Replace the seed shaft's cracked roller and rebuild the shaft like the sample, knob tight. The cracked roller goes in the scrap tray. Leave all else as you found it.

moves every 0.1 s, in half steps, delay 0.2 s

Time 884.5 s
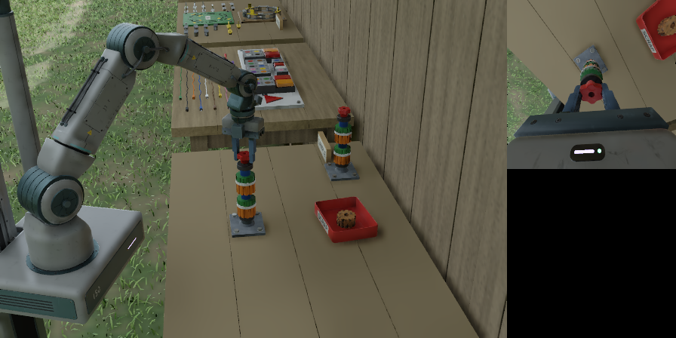C528 R486698642500600499583499444037e424598595

R500500500502614502500
R500500500502612502500
R500500500502612500500
R500500500504612499500
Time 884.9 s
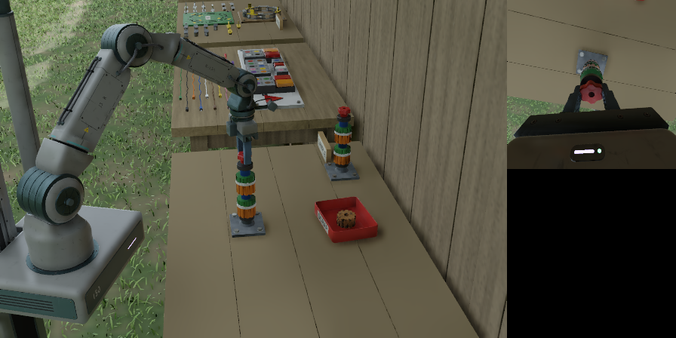C528 R486698642500600499519499402037e420599599

R500500500504612499500e476510526
R500500500504612499500
R500500498504612499500
R500500498504612499500
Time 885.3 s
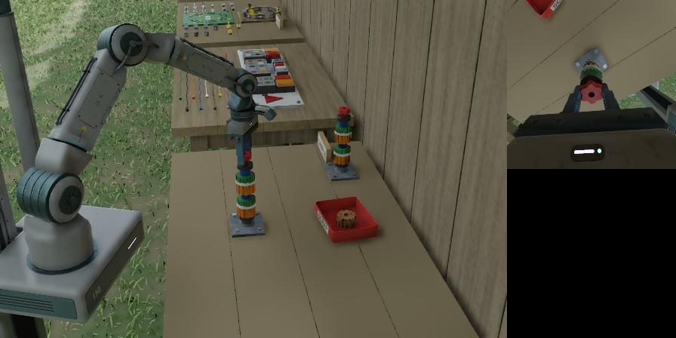C528 R486698642500600499444499417037e416602605

R500500498502612500500
R500500498502614500500
R500500498502614498500e476516528
R500500498502612500500
